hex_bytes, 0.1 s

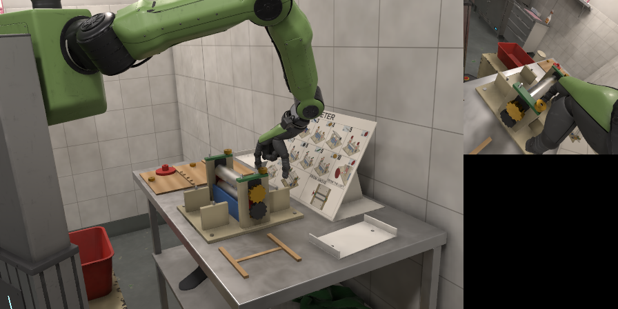R 85 363 1064, -2 100 4, -69 -4 72, 49, tips 15 4 124, 16 93 125, 7 44 74, -10 40 66. Base. Camera 533, -2 28 96, 100 6 0

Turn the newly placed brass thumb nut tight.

7F47C88047F87F9806A1B8008008007FD7F1803800800800800800800800800800
